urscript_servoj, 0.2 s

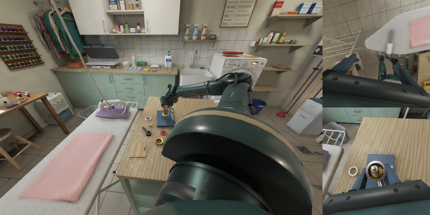R joints 50 98 -72 91 -119 40 55, 409 -678 139, 46 -42 -78, -65 -76 2, 48. L joints -24 137 37 88 132 -94 25, 436 321 427, 0 0 -100, 0 -100 0, 110. Torso joints 477. Base. Head -58 33. Camera 76 -76 565, 44 -71 -55, -85 -53 0
servoj([0.8662, 1.7052, -1.2507, 1.5927, -2.0820, 0.7041, 0.9591]) # right
rq_move(144) # right
servoj([-0.4170, 2.3834, 0.6511, 1.5413, 2.2964, -1.6492, 0.4352]) # left
rq_move(0) # left
set_torso([0.477])
set_base([0.000, 0.000, 0.0000])
set_head([-1.0168, 0.5799])

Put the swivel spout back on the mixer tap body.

servoj([0.8357, 1.6749, -1.2844, 1.5644, -2.1275, 0.6518, 1.0115]) # right
rq_move(166) # right
servoj([-0.4163, 2.3823, 0.6507, 1.5422, 2.2960, -1.6492, 0.4351]) # left
